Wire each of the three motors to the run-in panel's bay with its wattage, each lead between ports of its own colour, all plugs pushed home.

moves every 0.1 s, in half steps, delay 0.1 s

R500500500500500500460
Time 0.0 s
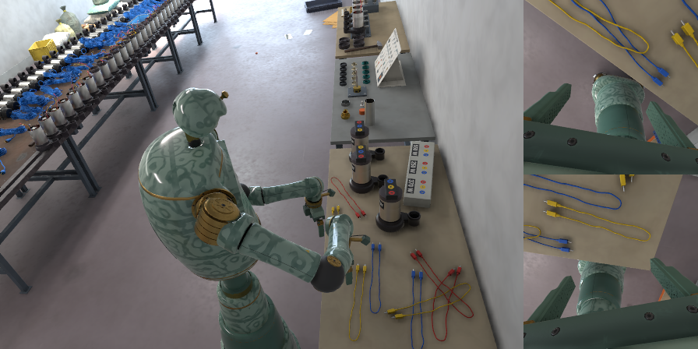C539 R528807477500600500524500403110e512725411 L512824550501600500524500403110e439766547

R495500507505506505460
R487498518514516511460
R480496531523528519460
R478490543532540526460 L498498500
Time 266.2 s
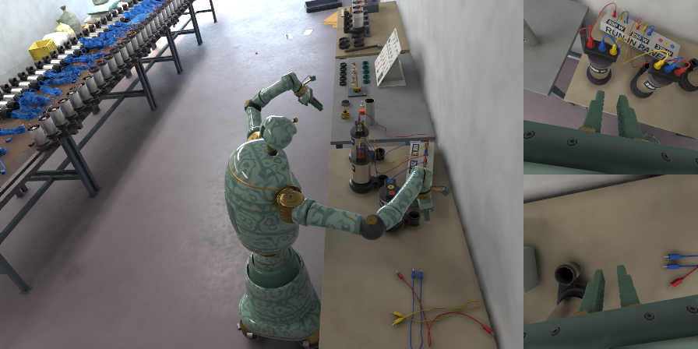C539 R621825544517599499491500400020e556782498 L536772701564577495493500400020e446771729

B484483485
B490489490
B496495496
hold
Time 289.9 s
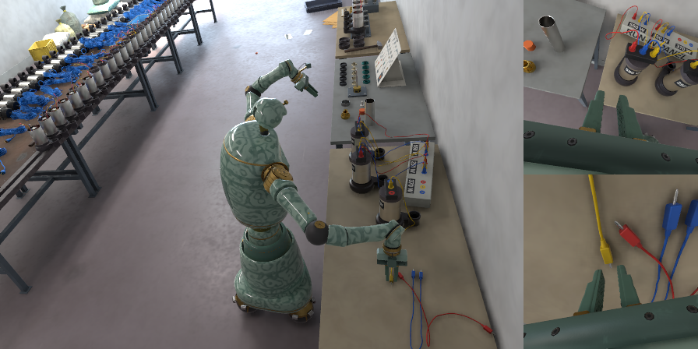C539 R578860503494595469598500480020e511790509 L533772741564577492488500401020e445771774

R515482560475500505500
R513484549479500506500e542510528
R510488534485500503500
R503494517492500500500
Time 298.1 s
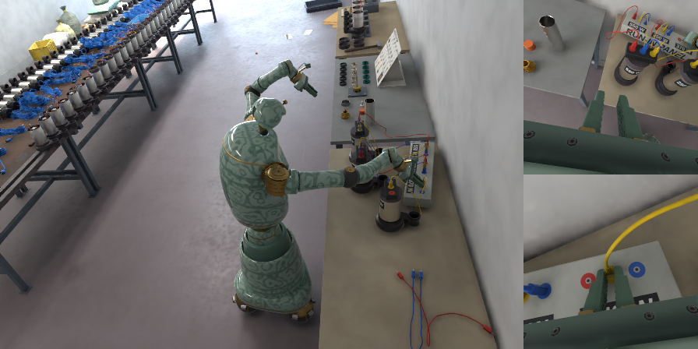C539 R642849624566571475465500406012e552798591 L533772741564577492487500401020e445771774

R498502498
R498498500500500500500
hold
hold
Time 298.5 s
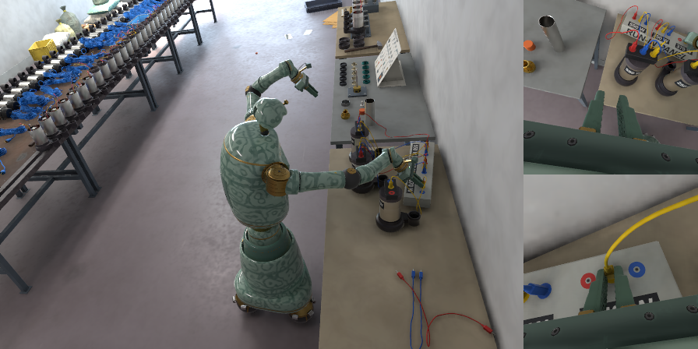C539 R642849624566571475465500406012e552798590 L533772741564577492488500401020e445771774

hold
hold
hold
hold
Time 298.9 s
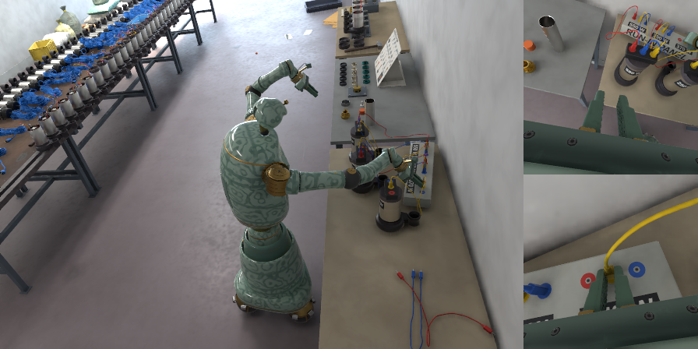C539 R642849624566571475465500406012e552798590 L533772741564577492487500401020e445771774

hold
R498498500500500500510
R498498500500500500508
hold
hold
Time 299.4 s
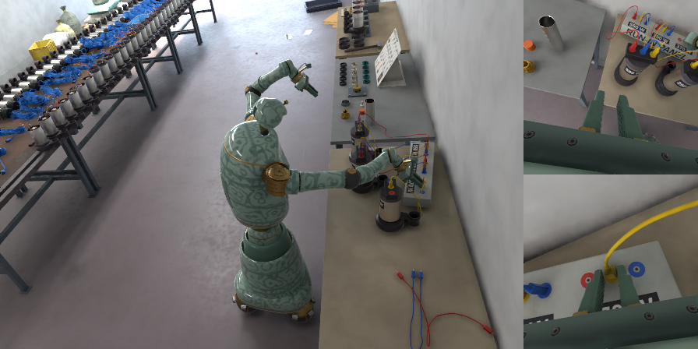C539 R642849624566571475465500406020e552798590 L533772741564577492487500401020e445771774

R494496501
R477488506
R464474509
R456454508502502502500
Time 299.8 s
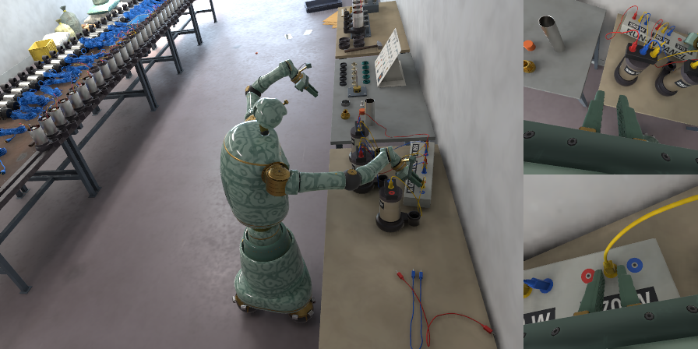C539 R638846625566571476465500406020e553797585 L533772741564577492487500401020e445771774

R459440490504506511500e509468461
R469440449509514526500
R477448416515520537500
R483452403521522542500
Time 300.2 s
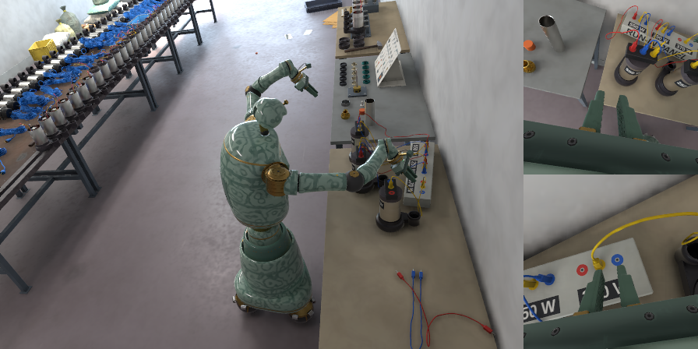C539 R631834616552582475457500410020e554790575 L533772741564577492487500401020e445771774

R485456404523520541500
R487462416520518534500
R490468431517516530500
R493476450512512523500
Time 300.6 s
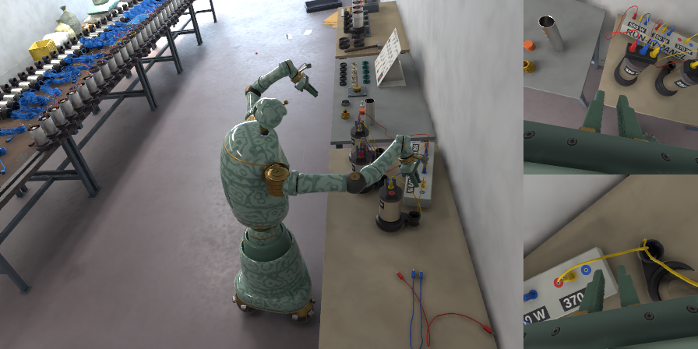C539 R628826598526595484445500416020e554784568 L533772741564577492488500401020e445771774

R494482468508508514500
R497492485
hold
R498500500500500500500
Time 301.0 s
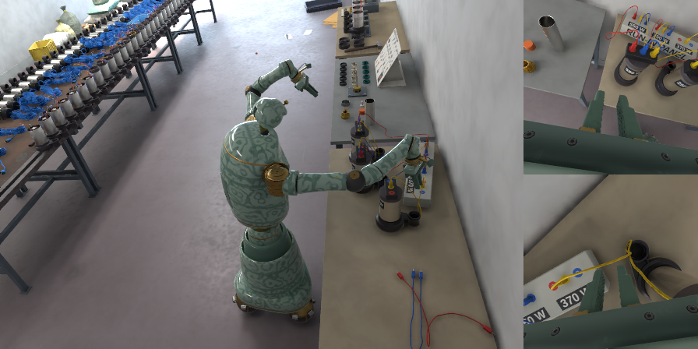C539 R628824594519597486442500418020e554783568 L533772741564577492488500401020e445771774

hold
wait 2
R500498500
B500495500
B501484500
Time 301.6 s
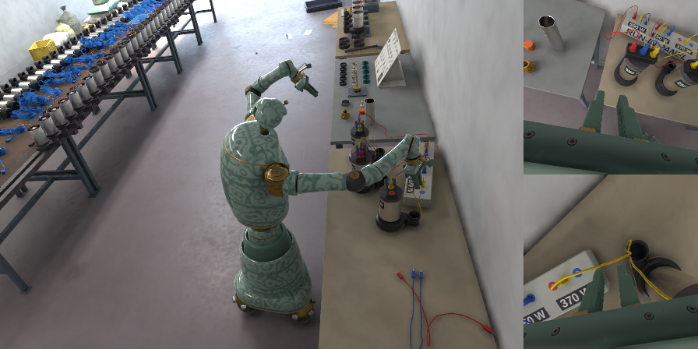C539 R628824594519597486442500418020e554783567 L533772741564577492487500401020e445771774

B502470500
B502458499
B503449499
B503443500
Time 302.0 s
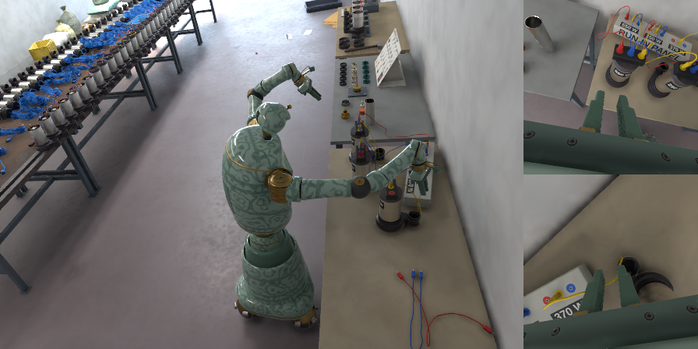C539 R632824580519597486442500418020e557783556 L538772727564577492487500401020e449771763

B503440500
B503439499
B503444499
B503449500
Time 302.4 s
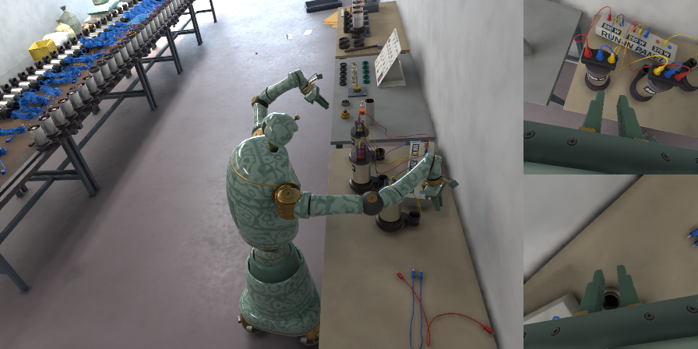C539 R639824554519597486442500418020e564783532 L545772702564577492487500401020e456771738

B502458500
B502469500
B501483500
hold
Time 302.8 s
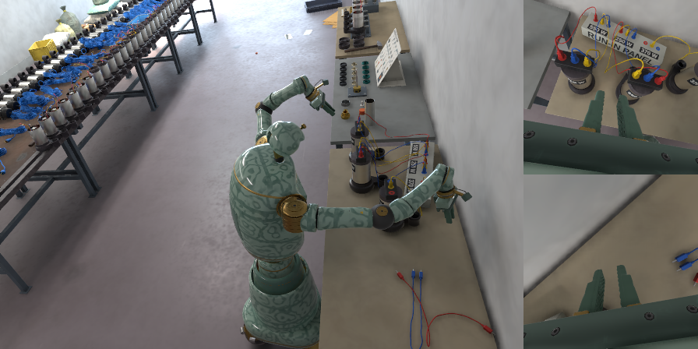C539 R643824538519597487442500418020e569783514 L549772686564577492487500401020e461771720

hold
hold
hold
hold
